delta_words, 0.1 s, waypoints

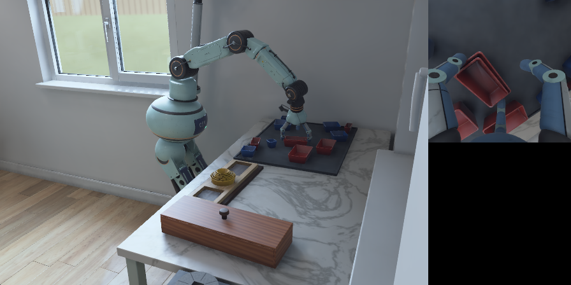R 370 642 1729, 11 93 34, 97 -17 17, 107, tips 0 -69 147, 41 24 148, -56 37 147. Base. Camera 700, -1 36 93, 100 4 0

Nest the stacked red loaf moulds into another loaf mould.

R up 31 near 1 tipaway 0 close 5t500506501i509505500m504488501 B500500500
